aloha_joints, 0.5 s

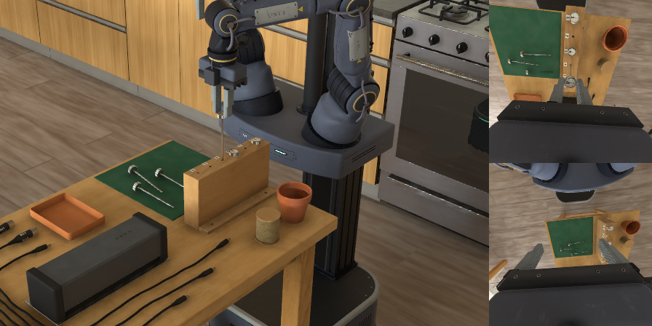R joints -58 7 -12 84 -13 103 45, 301 -69 1221, 0 0 -100, 0 100 0, 110. L joints -17 26 6 77 -21 85 27, 481 127 1097, 0 0 -100, -2 100 0, 24. Torso joints 494. Camera 1716 1326 1928, -64 -59 -49, -68 73 2
[-0.301, 0.451, 0.106, 1.352, -0.366, 1.490, 0.477, 0.21, -1.016, 0.130, -0.213, 1.462, -0.220, 1.803, 0.777, 1.00, 0.494]

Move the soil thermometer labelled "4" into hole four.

[-0.264, 0.489, 0.085, 1.516, -0.383, 1.282, 0.498, 0.00, -1.016, 0.130, -0.213, 1.462, -0.220, 1.803, 0.777, 1.00, 0.494]
